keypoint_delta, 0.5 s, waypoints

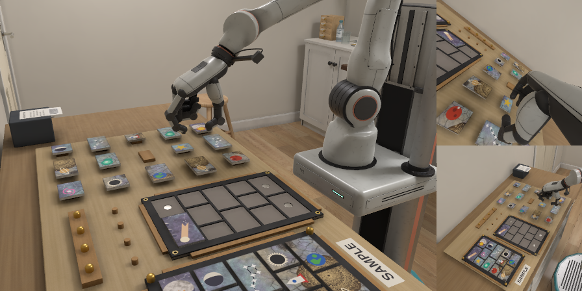R -59 372 972, -3 100 -2, -91 -4 -40, 30, tips 23 31 156, 23 102 158, 9 62 105, -14 57 94, -30 55 85. Base. Camera 442, 0 39 92, 100 0 0

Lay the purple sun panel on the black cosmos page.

R501513645510499506501502504t500500500i500500500m500500499r500500500l500500499 B500500500
